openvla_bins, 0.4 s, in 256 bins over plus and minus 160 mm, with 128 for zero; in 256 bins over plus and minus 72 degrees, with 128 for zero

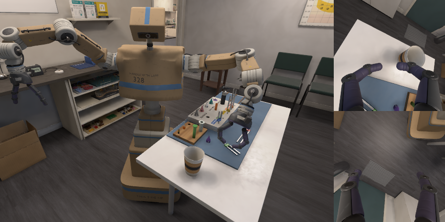R -657 -43 835, -2 87 49, 100 5 -5, 126, tips 0 -74 146, 0 74 147. L 251 144 716, -43 90 3, -90 -43 5, 29, tips 0 23 130, 0 -23 131. Base. Camera 634, 2 -87 -49

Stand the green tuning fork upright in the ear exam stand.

128 128 128 128 128 128 255 128 128 128 128 128 128 155 132 193 175 110 111 59 128 128 128 128 128 128 128 128 128
